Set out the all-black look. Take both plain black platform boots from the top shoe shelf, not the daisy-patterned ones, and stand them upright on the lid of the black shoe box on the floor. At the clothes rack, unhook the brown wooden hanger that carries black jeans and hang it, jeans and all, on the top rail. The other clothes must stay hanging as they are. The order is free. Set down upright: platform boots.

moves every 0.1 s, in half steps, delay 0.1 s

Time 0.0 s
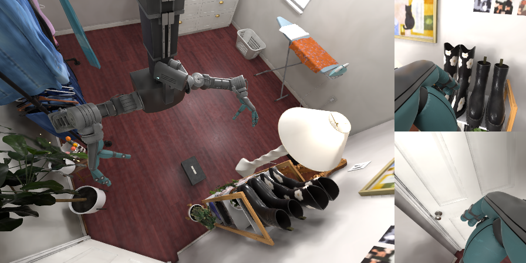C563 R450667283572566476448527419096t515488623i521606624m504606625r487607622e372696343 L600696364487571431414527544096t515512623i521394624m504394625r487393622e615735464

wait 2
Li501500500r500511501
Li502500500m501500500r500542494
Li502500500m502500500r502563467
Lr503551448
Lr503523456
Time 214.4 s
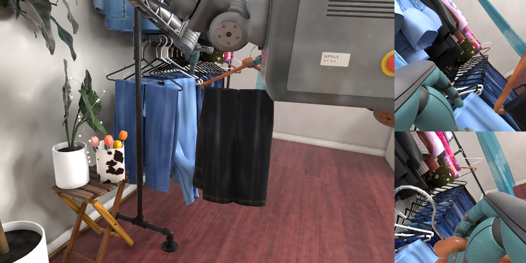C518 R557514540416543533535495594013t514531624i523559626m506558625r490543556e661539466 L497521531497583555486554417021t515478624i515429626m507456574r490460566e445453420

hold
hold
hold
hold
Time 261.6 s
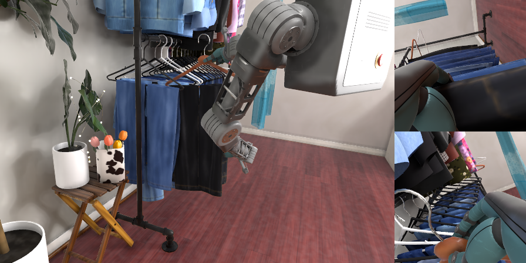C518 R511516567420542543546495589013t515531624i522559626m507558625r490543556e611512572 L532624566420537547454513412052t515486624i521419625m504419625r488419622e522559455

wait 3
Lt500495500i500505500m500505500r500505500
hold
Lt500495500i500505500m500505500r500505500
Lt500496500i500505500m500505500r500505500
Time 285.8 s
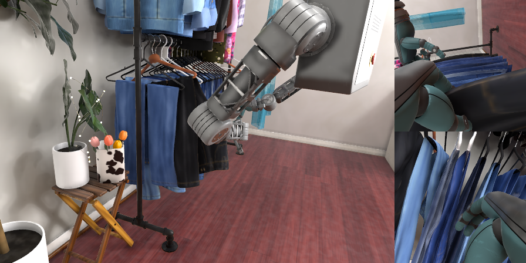C518 R545592601442581494425449541058t515510624i524583625m506583625r490540566e661509595 L528601562429545555445514418001t515466626i522450626m505450625r488452622e512552438

R516540505510488492500t500498500i500502500m500501500e504524490 L518486490501504498500
R512522503506494494500 L518488490501504498500
R503504502t500499500 L514490492
hold
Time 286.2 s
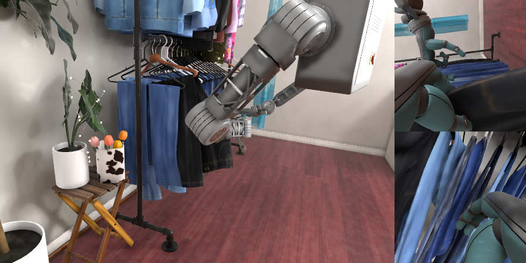C518 R547600602447585494418451530062t515508624i524585625m506585625r490540566e661513594 L531598560432546557443515419001t515466626i522450626m505451625r488452622e510552436

hold
hold
hold
hold
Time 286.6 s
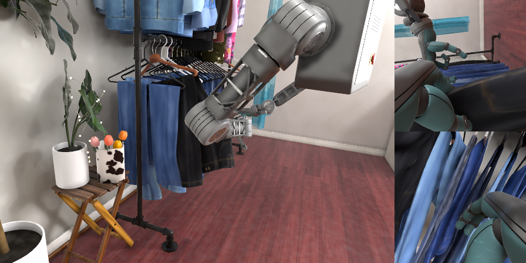C518 R547600603447585494418451530062t515508624i524586625m506585625r490540566e661513594 L532598559432547557443516419001t515466626i522450626m505451625r488452622e510552436

R503500499
hold
hold
hold
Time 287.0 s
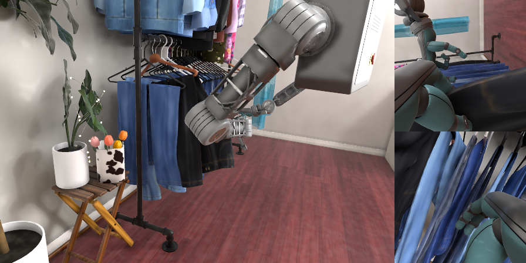C518 R547600603447585494418451530062t515508624i524586625m506585625r490540566e661513594 L532598559432547557443516419001t515466626i522450626m505451625r488452622e510552436

R503500499
hold
hold
hold
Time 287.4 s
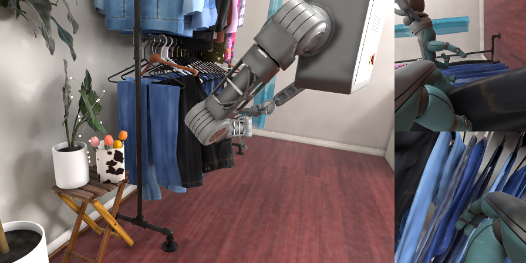C518 R548600602447585494418451530062t515508624i524586625m506585625r490540566e661513594 L532598559432547557443516419001t515466626i522450626m505451625r488452622e510552436

hold
hold
hold
hold
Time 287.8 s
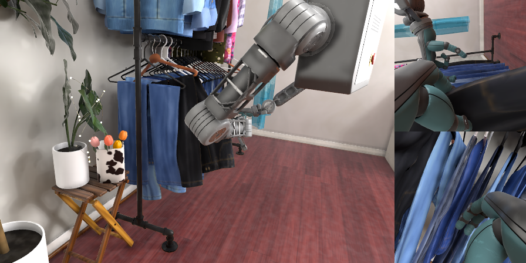C518 R548600602447585494418451530062t515508624i524586625m506585625r490540566e661513594 L532598559432547557443516419001t515466626i522450626m505451625r488452622e510552436

hold
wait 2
L503500499
R501494498
R501486498e500486500 Le503488502
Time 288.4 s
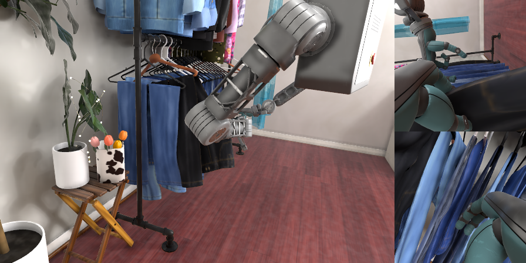C518 R548600602447585494418451530062t515508624i524586625m506585625r490540566e661513594 L532598559432547557443516419001t515466626i522450626m505451625r488452622e510552436

R502478501e497476501 Le508480503
R502472501e497470501 Le513478501
R500470500e498468499 L503504499e516478501
R501466498e500464500 Le518474502
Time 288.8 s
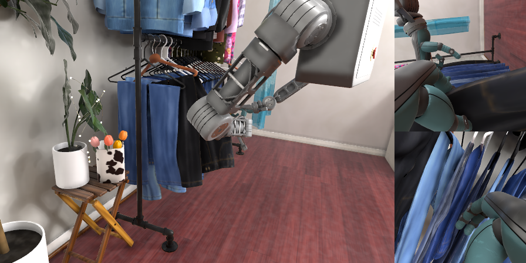C518 R547595603447585494418451530062t515508624i524586625m506585625r490540566e661509594 L532598559432547557443516419001t515466626i522450626m505451625r488452622e511548436

R501462498e500460500 Le518472504
R502460501e500460500 Le518472504
R502458501e500460500 Le520472505
R503460499e500460500 Le520470505
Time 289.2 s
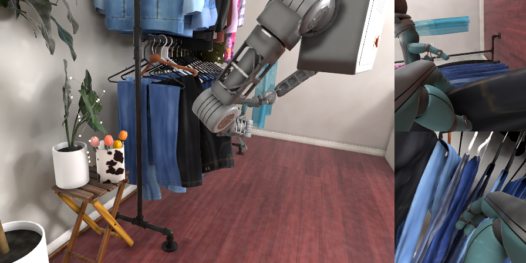C518 R547586603447585494418451530062t515508624i524586625m506585625r490540566e661501594 L532598559432547557443516419001t515466626i522450626m505451625r488452622e515542437

R501464498e498462499 L503500499e519470507
R500470500e498468499 Le516474508
R500474500e500474500 Le513480506
R501480498e500480500 L503500499e510484504
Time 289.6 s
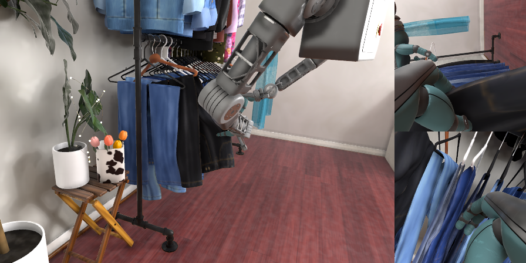C518 R547579602447585494418451530062t515508624i524586625m506585625r490540566e661493594 L532598559432547557443516419001t515466626i522450626m505451625r488452622e519536438

R503486499e500486500 Le505488503
hold
R500498500 L503500499
hold
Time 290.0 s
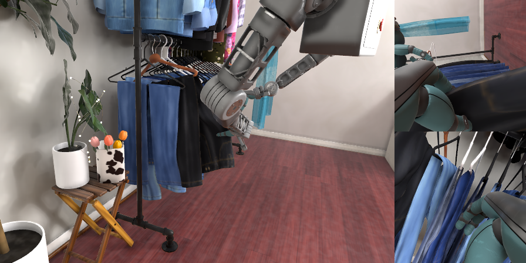C518 R548577602447585494418451530062t515508624i524586625m506585625r490540566e661490594 L532598559432547557443516419001t515466626i522450626m505451625r488452622e520534439

hold
hold
hold
hold
R498488496498508503500t500502500i500499500m500499500 L500502500
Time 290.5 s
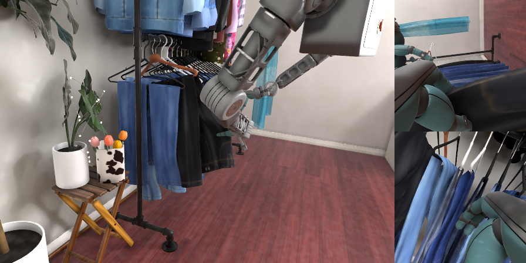C518 R547576602447585494418451530062t515508624i524586625m506585625r490540566e661490594 L532598559432547557443516419001t515466626i522450626m505451625r488452622e520534439

R491474492494514506500t500501500i499500500 L497504501
R484458488489522510500t500506500i499497500m500497500r500500499 L493506503
R479448485487528513500t500503500i500496500m500497500r500499500 L491510504
R477442483485532512500t500509499i500495500m500496499r500500499 L490510505501498503500
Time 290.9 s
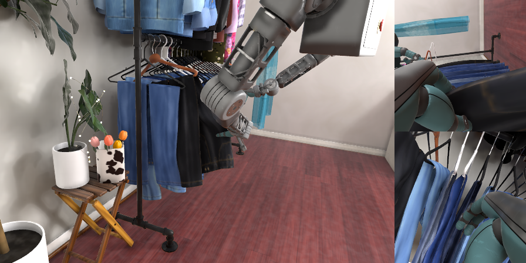C518 R545571601443582496424449540060t515510624i523585625m506584625r490540566e663489594 L531599560432547557443516419001t515466626i522450626m505451625r488452622e520534440

R476442482485532512500t500502500i500496500m500497500r500500501 L490510505
R476442482485532512500t500507500i500496500m500496500r500500499 L491510506
R475442480484530514500t500500501r500500501e487498506 L490510505500498500500
R474438477484530514500t500506500i500497500m500497500r500500499 L488510504499498502500
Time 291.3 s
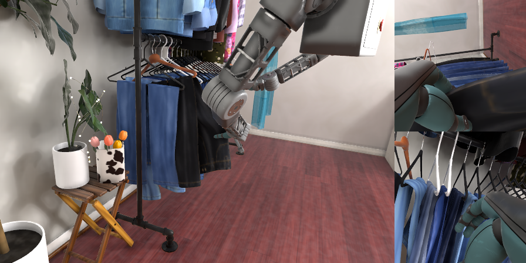C518 R540559598436576502440448561048t515516624i523579625m506580625r490540566e663488594 L529601561431546556444515419001t515466626i522450626m505451625r488452622e521534442

R474436474486530515500t500499500i500499500m501500500r500500501 L488510504
R473434471486530515500i500499500m500499500 L490510505
R471432468483530515500t500500499 L490512505502498501500
R471430463483528515500t500506499i500497499m500497499r500500499 L490512505
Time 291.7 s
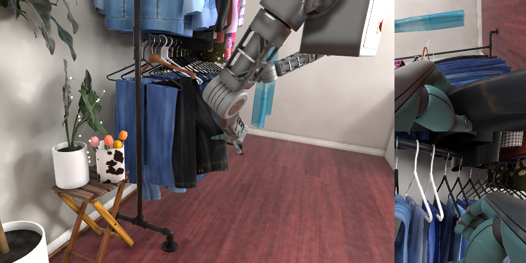C518 R535547593430571507458451576044t515519624i523577625m507577625r490540566e659490595 L526603562431546556444515418001t515466626i522450626m505451625r488452621e522534444

R470428460485528517500t500502500i500497500m500497500r500500499e451524503 L490510505
R470426458484528518500t500505500i500497500m500497500e441526501 L490510505499498502500
R467426458484528518500t500499501r500500501e431532497 L488510504
R464428459485528517500t500505500i500498500m500498500r500501500e420538492 L488512504
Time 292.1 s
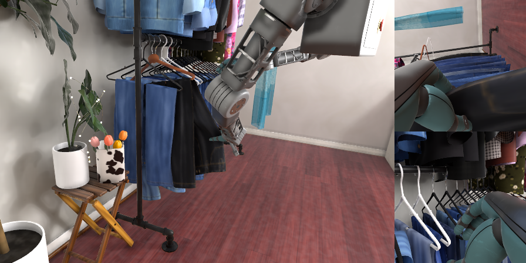C518 R528529585424563515484459590038t515521624i523574625m506574625r490540565e649495595 L523606564429545555445515418001t515466626i522450626m505451625r488452621e523533446

R460434458483528515500t500499500i501500500m500501500r500500501e408540485 L488510504
R452446460481528516500i500499500m500499500e397540476 L490510505500498500500
R442460464481528516500t500499500m500500501e391540467 L488510504
R433474468482526514500t500499500i500499500m500498500e389536459 L488512504
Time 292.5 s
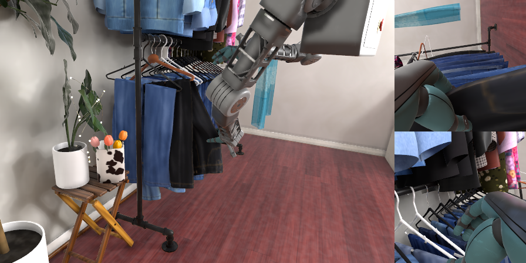C518 R519515576421556524508470595036t515522624i524573625m506574625r490540566e630503592 L521608565429545554446514417001t515466626i522450626m505451625r488453621e524533449

R426484471483524513500m500499500e393530452 L487510506502498501500
R425486472483524513500t500505499i500498500m500498499r500500499e397522445 L489510507
R430486473482524514500t500499500i500501500m500499500e408526436 L490510505499498502500
R441490477485520512500t500504500i500498500m500498500e430530435 L492510505
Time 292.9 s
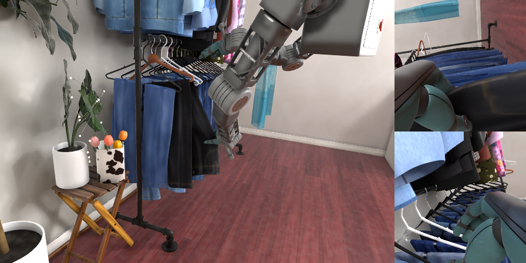C518 R504510570420552531528485595034t515523624i524572625m506572625r490540566e607510582 L518610566428544554447515417001t515466626i522450626m505451625r488453621e526533452

R458494484490514508500t500499500i500499500m500500501e453530443 L494508501
R479496492495506504500t500499500i500499500
hold
hold
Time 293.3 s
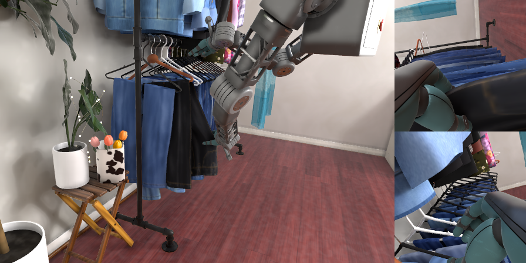C518 R495509567421550536539496592032t515524624i524570625m506571626r490540566e596515571 L516612566427544553447514416001t515466626i522450626m505451625r488453621e527532454

R502500501500500500500
Rm500500499
hold
hold
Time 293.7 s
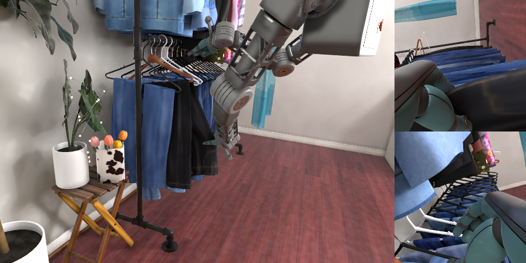C518 R495509567421550535539496592033t515523624i524571625m506571626r490540566e596515571 L516612566427544553447514416001t515466626i522450626m505451625r488453621e527532454

hold
hold
L500500500
hold
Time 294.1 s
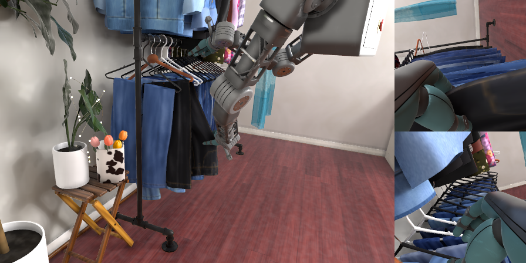C518 R495509567421550535539496592033t515523624i524571625m506571625r490540566e596515571 L516612566427544553447514416001t515466626i522450626m505451625r488453621e527532454

hold
hold
hold
hold
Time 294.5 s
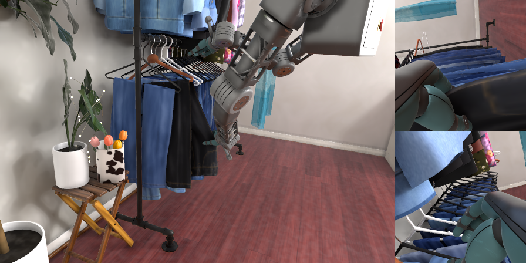C518 R495509567421550535539496592033t515523624i524571625m506571625r490540566e596515571 L516612566427544553447514416001t515466626i522450626m505451625r488453621e527532454

hold
hold
hold
hold
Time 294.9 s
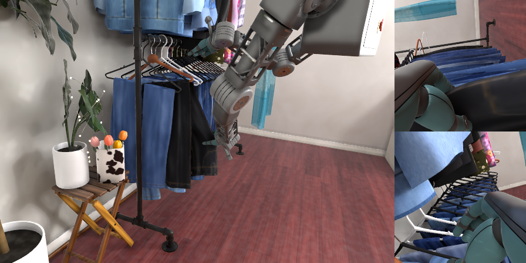C518 R495509567421550535539496592033t515523624i524571625m506571625r490540566e596515571 L516612566427544553447514416001t515466626i522450626m505451625r488453621e527532454

hold
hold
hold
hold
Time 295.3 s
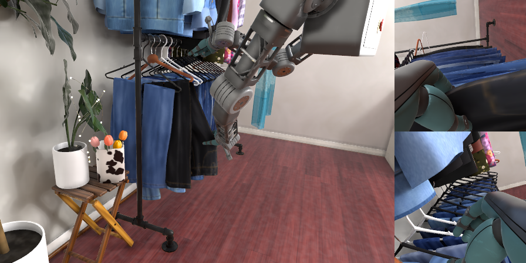C518 R495509567421550535539496592033t515523624i524571625m506571625r490540566e596515571 L516612566427544553447514416001t515466626i522450626m505451625r488453621e527532454

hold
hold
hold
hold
